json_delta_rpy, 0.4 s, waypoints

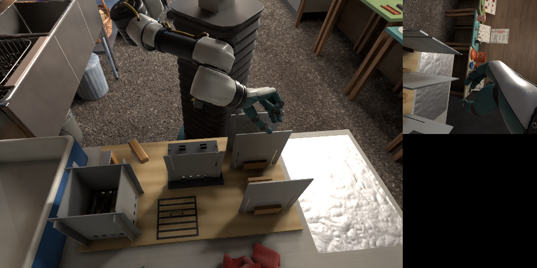R 482 -435 258, 74 8 -67, -7 100 5, 30, tips 15 24 125, 24 69 125, 6 69 125, -10 41 66, -21 39 59. Base. Camera 588 -864 710, -40 48 -78, 77 64 0

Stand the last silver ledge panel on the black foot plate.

{"arm": {"position": {"x": -45.1, "y": 39.1, "z": -24.5}, "rotation": {"roll": -1.3, "pitch": -1.5, "yaw": 26.0}, "thumb": {"thumb_x": 0.2, "thumb_y": 0.0, "thumb_z": 0.0}, "little": {"little_x": 0.3, "little_y": 0.0, "little_z": 0.1}}}
